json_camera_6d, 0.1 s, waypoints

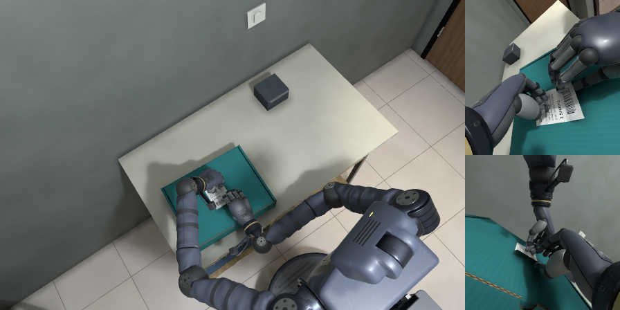R -17 174 1471, -35 -32 88, -39 -81 -45, 20, tips 14 28 124, 21 64 125, 4 63 125, -13 64 122, -27 66 110. L -63 131 1509, 6 40 91, -69 68 -25, 5, tips 16 -37 124, 21 -57 125, 4 -58 125, -12 -58 122, -27 -60 109. Base. Camera 2336, -6 -41 -91
{"right": {"position": [-0.017, 0.174, 1.471], "rotation": [-0.851, 0.500, -0.161, -0.389, -0.805, -0.448], "gripper": 0.020, "thumb": [0.014, 0.028, 0.124], "index": [0.021, 0.064, 0.125], "middle": [0.004, 0.063, 0.125], "ring": [-0.013, 0.064, 0.122], "little": [-0.027, 0.066, 0.110]}, "left": {"position": [-0.063, 0.131, 1.509], "rotation": [0.723, 0.615, -0.316, -0.689, 0.679, -0.254], "gripper": 0.005, "thumb": [0.016, -0.037, 0.124], "index": [0.021, -0.057, 0.125], "middle": [0.004, -0.058, 0.125], "ring": [-0.012, -0.058, 0.122], "little": [-0.027, -0.060, 0.109]}, "base": [0.000, 0.000, 0.000]}

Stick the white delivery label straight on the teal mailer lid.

{"right": {"position": [-0.018, 0.173, 1.472], "rotation": [-0.850, 0.498, -0.170, -0.383, -0.808, -0.447], "gripper": 0.018, "thumb": [0.015, 0.030, 0.124], "index": [0.021, 0.064, 0.125], "middle": [0.004, 0.063, 0.125], "ring": [-0.013, 0.064, 0.122], "little": [-0.027, 0.066, 0.109]}, "left": {"position": [-0.064, 0.136, 1.514], "rotation": [0.722, 0.614, -0.321, -0.690, 0.676, -0.259], "gripper": 0.012, "thumb": [0.017, -0.033, 0.125], "index": [0.021, -0.060, 0.126], "middle": [0.004, -0.058, 0.126], "ring": [-0.012, -0.058, 0.122], "little": [-0.027, -0.061, 0.109]}, "base": [0.000, 0.000, 0.000]}
